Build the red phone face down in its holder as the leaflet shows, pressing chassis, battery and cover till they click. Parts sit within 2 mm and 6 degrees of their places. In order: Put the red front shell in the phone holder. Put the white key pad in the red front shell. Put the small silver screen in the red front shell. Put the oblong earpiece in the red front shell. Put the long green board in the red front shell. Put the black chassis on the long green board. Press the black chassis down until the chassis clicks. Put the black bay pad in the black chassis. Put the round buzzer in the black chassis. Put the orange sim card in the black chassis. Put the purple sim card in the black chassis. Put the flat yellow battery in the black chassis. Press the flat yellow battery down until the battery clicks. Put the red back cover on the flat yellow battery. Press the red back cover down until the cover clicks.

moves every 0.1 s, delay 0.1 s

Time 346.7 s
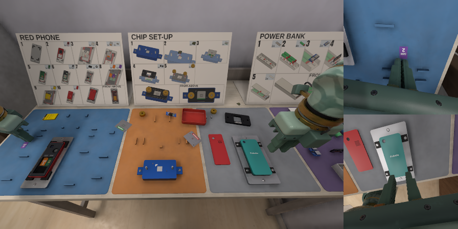C548 R574589297500600500600500502021e634540257 L367613320501600506402500518003e365543246 E500548

L500501497
L499501496
L499501495
L499502496
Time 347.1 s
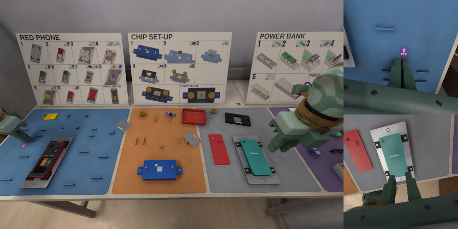C548 R574589297500600500600500502021e634540257 L367613319501600506402500518003e364543245 E500548

L499501498
L499501498
L499501497
L499501496
